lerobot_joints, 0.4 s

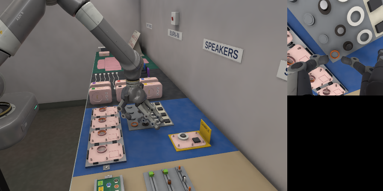R joints -42 40 -36 111 24 48 11, 557 109 837, 0 0 -100, 77 -64 0, 34, tips 0 -30 158, 30 125 157, 0 27 160, -30 125 157. Torso joints 731. Base. Camera 419 -644 1307, 22 89 -41, 97 -25 -2
{"j1.pos": -41.7, "j2.pos": 40.5, "j3.pos": -36.4, "j4.pos": 110.6, "j5.pos": 23.6, "j6.pos": 47.7, "j7.pos": 10.8, "grip.pos": 22, "thumb_x.pos": 0.0, "thumb_y.pos": -29.7, "thumb_z.pos": 157.7, "index_x.pos": 30.3, "index_y.pos": 124.8, "index_z.pos": 156.6, "middle_x.pos": 0.0, "middle_y.pos": 27.2, "middle_z.pos": 160.1, "ring_x.pos": -30.3, "ring_y.pos": 124.7, "ring_z.pos": 156.7, "t1.pos": 730.9, "forward.pos": 0.0, "left.pos": 0.0, "turn_left.pos": 0.0}

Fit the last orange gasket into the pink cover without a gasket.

{"j1.pos": -40.5, "j2.pos": 42.1, "j3.pos": -34.9, "j4.pos": 110.7, "j5.pos": 25.6, "j6.pos": 45.6, "j7.pos": 10.2, "grip.pos": 22, "thumb_x.pos": 0.0, "thumb_y.pos": -29.5, "thumb_z.pos": 157.6, "index_x.pos": 30.3, "index_y.pos": 124.9, "index_z.pos": 156.5, "middle_x.pos": 0.0, "middle_y.pos": 27.6, "middle_z.pos": 159.8, "ring_x.pos": -30.3, "ring_y.pos": 124.8, "ring_z.pos": 156.6, "t1.pos": 730.9, "forward.pos": 0.0, "left.pos": 0.0, "turn_left.pos": 0.0}
